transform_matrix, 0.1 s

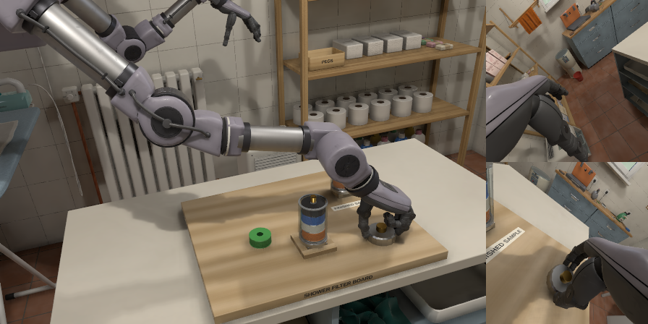R 645 -385 44, 0 0 -100, 100 -9 0, 52, tips 15 12 124, 23 79 125, 5 78 125, -11 40 64, -27 38 58. L 592 425 295, 0 0 -100, -100 0 0, 96, tips 15 12 123, 26 -105 124, 5 -106 125, -16 -106 122, -40 -102 103. Base. Camera 212 -986 593, 21 86 -47, 96 -28 -8
right matrix: 0.087 0.996 -0.003 0.645 0.996 -0.087 0.000 -0.385 -0.001 -0.003 -1.000 0.044; gripper: 0.052; thumb: 0.015 0.012 0.124; index: 0.023 0.079 0.125; middle: 0.005 0.078 0.125; ring: -0.011 0.040 0.064; little: -0.027 0.038 0.058
left matrix: 0.000 -1.000 -0.001 0.592 -1.000 0.000 0.000 0.425 0.000 0.001 -1.000 0.295; gripper: 0.096; thumb: 0.015 0.012 0.123; index: 0.026 -0.105 0.124; middle: 0.005 -0.106 0.125; ring: -0.016 -0.106 0.122; little: -0.040 -0.102 0.103
base: 0.000 0.000 0.000

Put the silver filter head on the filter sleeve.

right matrix: 0.083 0.997 -0.002 0.645 0.997 -0.083 0.000 -0.385 -0.001 -0.002 -1.000 0.049; gripper: 0.036; thumb: 0.017 0.033 0.121; index: 0.022 0.069 0.124; middle: 0.005 0.068 0.123; ring: -0.011 0.040 0.062; little: -0.027 0.038 0.057
left matrix: 0.000 -1.000 -0.001 0.592 -1.000 0.000 -0.001 0.425 0.001 0.001 -1.000 0.295
